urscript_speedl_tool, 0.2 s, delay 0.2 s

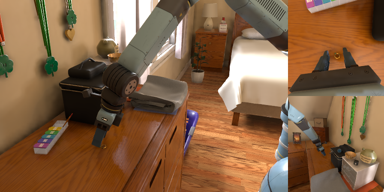R -150 445 680, -36 93 6, 14 0 99, 44. Camera 1250, 0 40 92, 100 0 0

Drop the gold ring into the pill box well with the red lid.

speedl(in_tool([-0.008, 0.002, 0.018, 0.00, 0.00, 0.00]), a=5)
rq_move(135)
